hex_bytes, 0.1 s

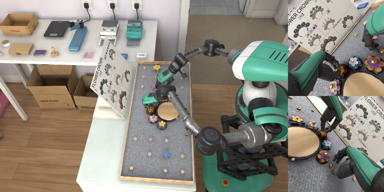R 69 1144 1026, 0 100 0, -97 0 -26, 21, tips 15 28 125, 23 65 125, 6 65 125, -10 40 66, -22 39 60. L -13 1132 887, 0 100 0, 91 -1 -41, 6, tips 16 -35 124, 24 -55 126, 7 -56 125, -10 -43 56, -22 -42 51. Base. Camera 1190, -3 76 65, 100 5 0

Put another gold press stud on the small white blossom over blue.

800800800800800800C71800800800800800800800800800800800800800800800800800800800800800FFF8008008007F980D7F9800800800800800800800800800800800800
